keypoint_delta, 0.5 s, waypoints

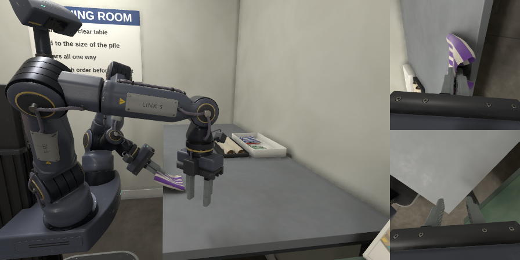R 14 287 483, -1 100 0, 80 1 -60, 40. L -127 347 756, 77 63 12, -62 78 -9, 4. Base. Camera 401, 0 22 97, 100 -1 0

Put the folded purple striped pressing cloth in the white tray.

L567394560467531495479530497 B500500500
